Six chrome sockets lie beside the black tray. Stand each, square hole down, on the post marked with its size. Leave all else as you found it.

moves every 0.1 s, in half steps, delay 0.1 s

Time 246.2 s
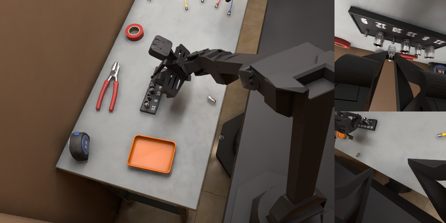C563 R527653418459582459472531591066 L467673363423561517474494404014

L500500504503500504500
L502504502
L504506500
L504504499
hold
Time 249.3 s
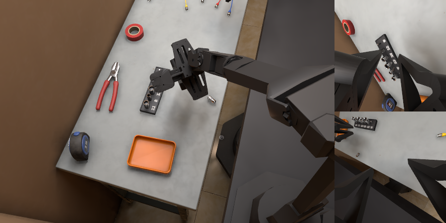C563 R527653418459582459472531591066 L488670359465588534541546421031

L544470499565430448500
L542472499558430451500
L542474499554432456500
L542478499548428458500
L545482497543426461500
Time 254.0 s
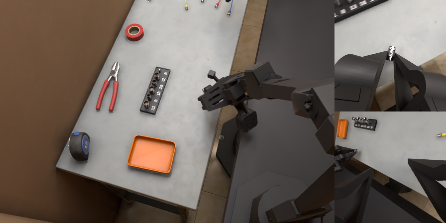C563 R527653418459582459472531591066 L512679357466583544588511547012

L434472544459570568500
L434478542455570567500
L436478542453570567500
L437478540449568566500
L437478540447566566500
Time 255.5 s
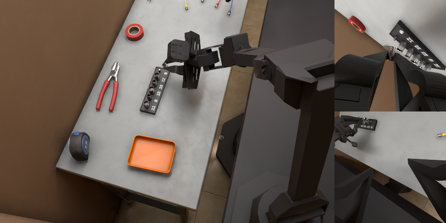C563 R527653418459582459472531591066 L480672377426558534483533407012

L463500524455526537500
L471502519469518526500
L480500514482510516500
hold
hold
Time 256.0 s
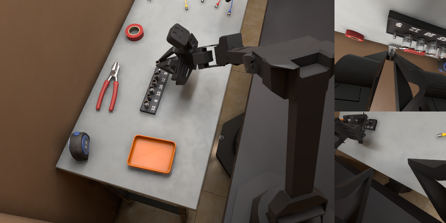C563 R527653418459582459472531591066 L475675380421552531464502407012

hold
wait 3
L497494506502500502500
L503508504502500500500
L508518503500502498500
L508516503
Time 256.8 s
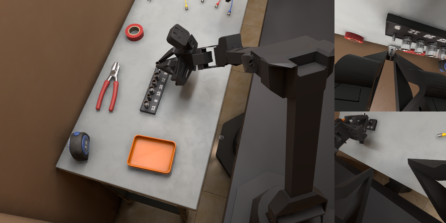C563 R527653418459582459472531591066 L475676380421553531464501407012

hold
hold
hold
L501500504
L501508506502500502500
L499516508
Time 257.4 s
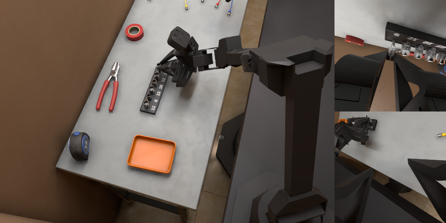C563 R527653418459582459472531591066 L476678380421553531464501407012

L497514510504498502500
hold
hold
hold
L496466514507500505510
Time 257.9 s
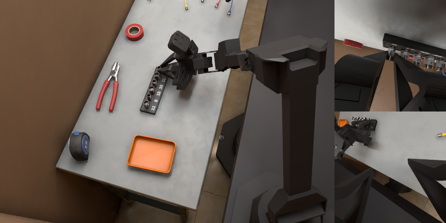C563 R527653418459582459472531591066 L476682380421553531465501407012

L496448516509500505506
L499446512
L501442510
L505430509
L511416505
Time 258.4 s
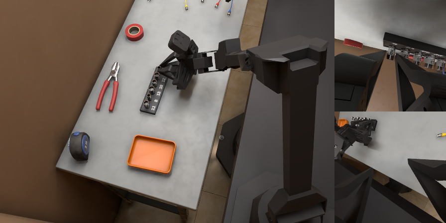C563 R527653418459582459472531591066 L476682380421553531465501406018

L520394502507502505500
L528376499509502505540
L539364497509502505540
L545362495510502503530
L545372494510500503500
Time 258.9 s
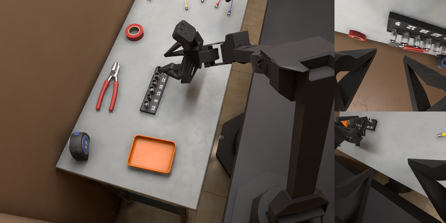C563 R527653418459582459472531591066 L480670379421552531464501407058

L543386493510500503500
L533410496
L523432497
L512448499
hold
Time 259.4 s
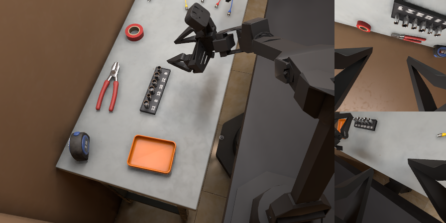C563 R527653418459582459472531591066 L487657378421552532463501407066

hold
hold
hold
hold
hold
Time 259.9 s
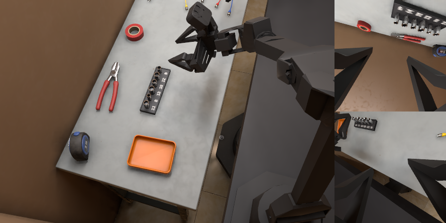C563 R527653418459582459472531591066 L488656378421552532464501407066

hold
hold
hold
hold
hold
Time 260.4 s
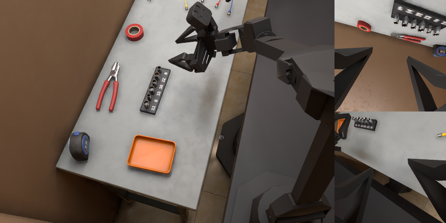C563 R527653418459582459472531591066 L488656378421552532464501407066

done
